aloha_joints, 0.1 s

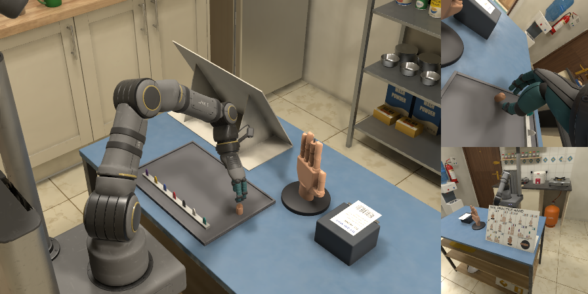R joints -41 44 -31 91 -8 74 133, 453 40 69, 0 0 -100, -43 -90 0, 28, tips 12 19 104, 20 59 105, 5 60 105. Torso joints 574. Base. Camera -349 -849 1111, 52 62 -59, 77 -64 0
[-0.723, 0.767, -0.537, 1.595, -0.131, 1.287, 2.316, 0.34, 0.012, 0.019, 0.104, 0.020, 0.059, 0.105, 0.005, 0.060, 0.105, 0.574, 0.000, 0.000, 0.000]

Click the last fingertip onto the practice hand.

[-0.720, 0.770, -0.537, 1.598, -0.130, 1.281, 2.316, 0.35, 0.012, 0.018, 0.104, 0.020, 0.059, 0.105, 0.005, 0.060, 0.104, 0.574, 0.000, 0.000, 0.000]
